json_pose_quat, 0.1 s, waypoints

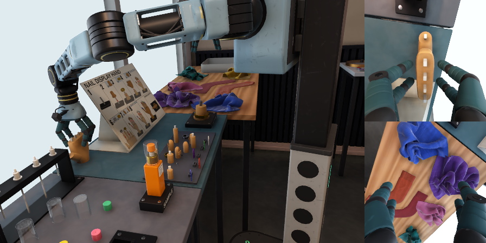R 463 -401 1118, 0 0 -100, 67 74 0, 112, tips 19 -66 131, 19 66 131, -19 66 131, -19 -66 131. L 568 355 915, 0 0 -100, 92 39 0, 42, tips 19 29 131, 19 -29 131, -19 -29 131, -19 29 131. Base. Camera -177 860 1275, 51 -78 -36, -85 -52 -7
{"right": {"position": [0.463, -0.401, 1.118], "rotation": [0.001, -0.361, -0.933, -0.001], "gripper": 0.112, "thumb": [0.019, -0.066, 0.131], "index": [0.019, 0.066, 0.131], "middle": [-0.019, 0.066, 0.131], "ring": [-0.019, -0.066, 0.131]}, "left": {"position": [0.568, 0.355, 0.915], "rotation": [0.001, -0.554, -0.832, 0.001], "gripper": 0.042, "thumb": [0.019, 0.029, 0.131], "index": [0.019, -0.029, 0.131], "middle": [-0.019, -0.029, 0.131], "ring": [-0.019, 0.029, 0.131]}, "base": [0.000, 0.000, 0.000]}

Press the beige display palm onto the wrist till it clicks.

{"right": {"position": [0.462, -0.401, 1.118]}, "left": {"position": [0.568, 0.355, 0.916], "gripper": 0.028, "thumb": [0.019, 0.020, 0.131], "index": [0.019, -0.023, 0.131], "middle": [-0.019, -0.021, 0.131], "ring": [-0.019, 0.021, 0.131]}, "base": [-0.001, 0.000, 0.001]}
